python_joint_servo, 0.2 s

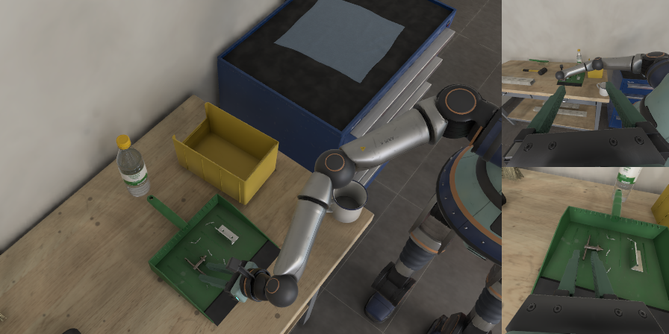R joints 75 31 -90 49 -148 87 106, 606 -484 931, 15 -80 -58, -98 -18 0, 22. L joints 51 27 -1 132 -79 86 6, 324 64 1271, 16 -96 -24, -98 -18 7, 80. Torso joints 379. Camera 885 -133 2046, -43 -35 -83, -64 77 1
right.servo_j([1.308, 0.546, -1.575, 0.849, -2.590, 1.523, 1.855])
right.gripper.move(0.022)
left.servo_j([0.886, 0.465, -0.016, 2.303, -1.383, 1.503, 0.108])
left.gripper.move(0.080)
torso.move(0.379)

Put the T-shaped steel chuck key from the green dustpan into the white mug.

right.servo_j([1.309, 0.534, -1.632, 0.782, -2.550, 1.451, 1.859])
left.servo_j([0.880, 0.465, -0.014, 2.305, -1.383, 1.503, 0.104])
torso.move(0.380)
